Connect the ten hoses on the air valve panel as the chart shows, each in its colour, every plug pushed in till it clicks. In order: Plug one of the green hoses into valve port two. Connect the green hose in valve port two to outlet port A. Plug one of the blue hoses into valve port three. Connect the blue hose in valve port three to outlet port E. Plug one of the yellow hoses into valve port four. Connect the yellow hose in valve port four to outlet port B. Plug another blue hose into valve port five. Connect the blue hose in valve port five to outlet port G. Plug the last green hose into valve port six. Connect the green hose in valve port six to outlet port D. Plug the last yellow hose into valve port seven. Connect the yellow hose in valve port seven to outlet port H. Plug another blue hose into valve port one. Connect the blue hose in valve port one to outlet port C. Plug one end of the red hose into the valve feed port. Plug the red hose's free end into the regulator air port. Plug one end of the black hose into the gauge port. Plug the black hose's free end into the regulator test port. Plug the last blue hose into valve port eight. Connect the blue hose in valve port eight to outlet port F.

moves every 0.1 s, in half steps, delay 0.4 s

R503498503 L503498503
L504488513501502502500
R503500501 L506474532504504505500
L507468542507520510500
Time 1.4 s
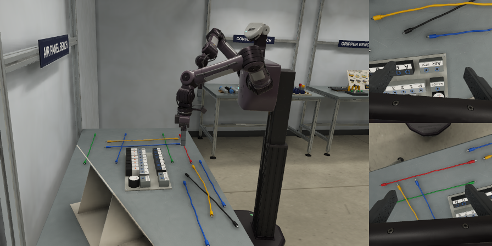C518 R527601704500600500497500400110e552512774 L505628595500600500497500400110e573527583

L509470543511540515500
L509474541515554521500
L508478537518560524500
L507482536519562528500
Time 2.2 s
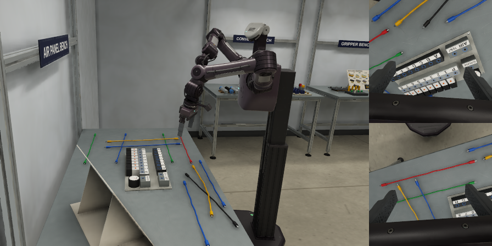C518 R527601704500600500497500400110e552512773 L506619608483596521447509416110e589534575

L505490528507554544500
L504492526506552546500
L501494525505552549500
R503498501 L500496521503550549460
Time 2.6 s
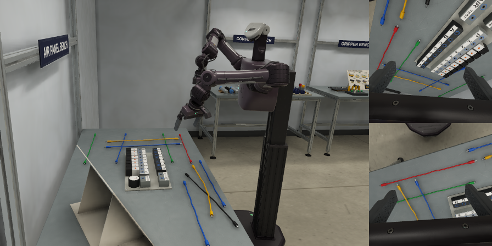C518 R527601704500600500497500400110e552512774 L507617615470586541415495448110e601541571

L500496521500546552460
L498496521496544556460
L498494520495544556500
L497496518493542557460
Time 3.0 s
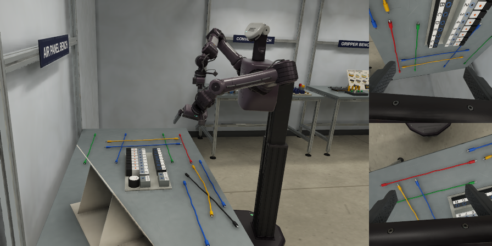C518 R527601704500600500497500400110e552512774 L506616620461571558409463484110e607539572

L495496516491538559460
L494496514489536560460
L494494514488534561469
L494494514486534561500
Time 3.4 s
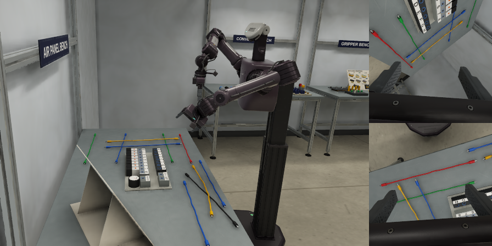C518 R527601704500600500497500400110e552512774 L505615624455555570432428514079e608540572

L493492511482530562500
L490490509480528563500
L490490509477528562500
L490486507470528560500
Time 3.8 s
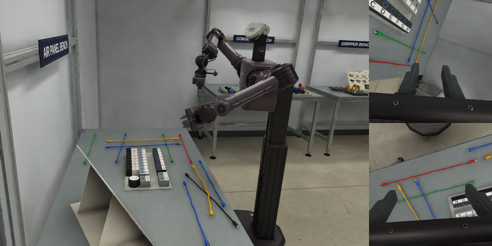C518 R527601704500600500497500400110e552512774 L504615627453541578478409534033e605544571

L487484506465526557500
L487480504462526554500
L489478504460526552500
L488476502459526551500
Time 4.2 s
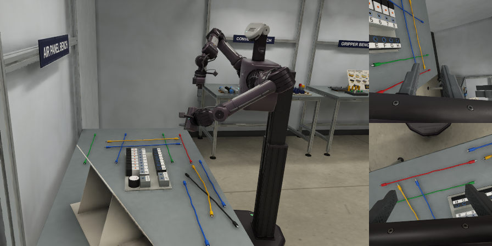C518 R527601704500600500497500400110e552512774 L501613628453533582530419550033e603546570

L485472500459528551500
L485468498461530548500
L489468497465528540500
L491470497474522531500e487478506
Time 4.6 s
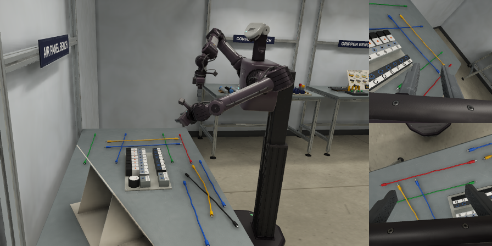C518 R527601704500600500497500400110e552512774 L497608629455539580567456559033e601544570

L493472498485512519500
L496478499492506509500
hold
hold
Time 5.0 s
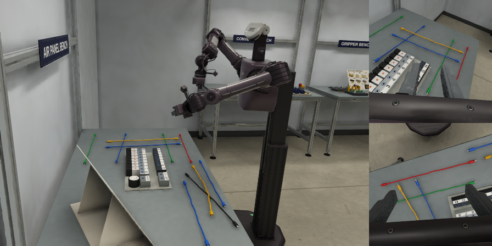C518 R527601704500600500497500400110e552512774 L494602628458546578587495550033e599539572

hold
hold
hold
hold
